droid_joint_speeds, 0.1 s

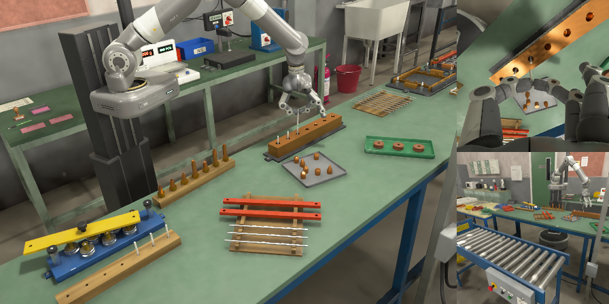R joints -37 51 10 86 -25 49 5, 527 437 156, 4 3 -100, 82 56 5, 0, tips 0 -14 157, 30 95 176, 0 9 160, -30 94 176. Torso joints 932. Base. Camera 1134 -834 801, -53 68 -50, 82 57 -9

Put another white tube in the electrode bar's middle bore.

[-0.24, 0.46, -0.03, -0.71, -0.07, 0.30, 0.02, 1.00, 0.000, 0.000, 0.000, 0.000, 0.000, 0.000, 0.000, 0.000, 0.000, 0.000, 0.000, 0.000, 0.001, 0.000, 0.000, 0.00]
